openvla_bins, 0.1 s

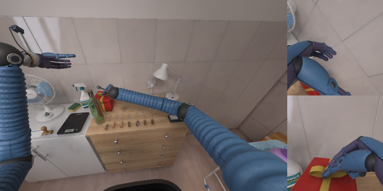R -344 -22 828, -73 36 58, 17 -73 66, 6, tips 16 24 144, 15 53 142, 6 36 76, -9 33 62. L -415 -206 543, 66 -26 70, 73 -1 -68, 116, tips 15 27 139, 23 -111 142, 6 -111 142, -11 -112 137. Camera 604, 1 -83 -56

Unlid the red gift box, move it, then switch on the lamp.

128 125 126 128 128 128 0 128 128 128 128 128 128 128 128 128 128 128 128 128 128 128 128 128 128 255 128 128 128 128 128 128 128 128 128 128 128 128
